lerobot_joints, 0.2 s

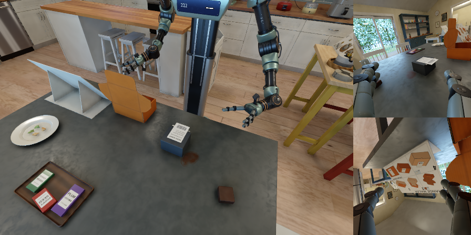R joints -50 10 113 -84 -42 28, 283 -420 932, 71 -62 -33, 69 71 14, 115, tips 0 -67 146, 12 65 147, -12 65 147. L joints -11 32 65 -39 63 131, 453 329 928, 71 -70 -7, -69 -68 -24, 126, tips 0 75 145, 12 -74 147, -12 -74 147. Torso joints 856. Base. Camera 1101 267 1469, -68 -25 -69, -37 93 3
{"right_j1.pos": -49.7, "right_j2.pos": 9.6, "right_j3.pos": 112.8, "right_j4.pos": -84.0, "right_j5.pos": -42.1, "right_j6.pos": 28.2, "right_grip.pos": 91, "right_thumb_x.pos": 0.0, "right_thumb_y.pos": -67.0, "right_thumb_z.pos": 146.0, "right_index_x.pos": 11.5, "right_index_y.pos": 65.4, "right_index_z.pos": 147.2, "right_middle_x.pos": -11.5, "right_middle_y.pos": 65.4, "right_middle_z.pos": 147.2, "left_j1.pos": -11.3, "left_j2.pos": 31.9, "left_j3.pos": 64.8, "left_j4.pos": -38.9, "left_j5.pos": 62.8, "left_j6.pos": 131.4, "left_grip.pos": 100, "left_thumb_x.pos": 0.0, "left_thumb_y.pos": 75.2, "left_thumb_z.pos": 145.4, "left_index_x.pos": 11.5, "left_index_y.pos": -74.1, "left_index_z.pos": 146.5, "left_middle_x.pos": -11.5, "left_middle_y.pos": -74.1, "left_middle_z.pos": 146.5, "t1.pos": 856.1, "forward.pos": 0.0, "left.pos": 0.0, "turn_left.pos": 0.0}

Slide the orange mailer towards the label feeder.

{"right_j1.pos": -49.3, "right_j2.pos": 12.9, "right_j3.pos": 115.4, "right_j4.pos": -68.4, "right_j5.pos": -42.2, "right_j6.pos": 21.5, "right_grip.pos": 79, "right_thumb_x.pos": 0.0, "right_thumb_y.pos": -59.0, "right_thumb_z.pos": 145.1, "right_index_x.pos": 11.5, "right_index_y.pos": 55.4, "right_index_z.pos": 146.2, "right_middle_x.pos": -11.5, "right_middle_y.pos": 55.4, "right_middle_z.pos": 146.2, "left_j1.pos": -11.3, "left_j2.pos": 31.9, "left_j3.pos": 64.8, "left_j4.pos": -39.0, "left_j5.pos": 62.8, "left_j6.pos": 131.5, "left_grip.pos": 100, "left_thumb_x.pos": 0.0, "left_thumb_y.pos": 75.2, "left_thumb_z.pos": 145.4, "left_index_x.pos": 11.5, "left_index_y.pos": -74.1, "left_index_z.pos": 146.5, "left_middle_x.pos": -11.5, "left_middle_y.pos": -74.1, "left_middle_z.pos": 146.5, "t1.pos": 856.1, "forward.pos": 0.0, "left.pos": 0.0, "turn_left.pos": 0.0}
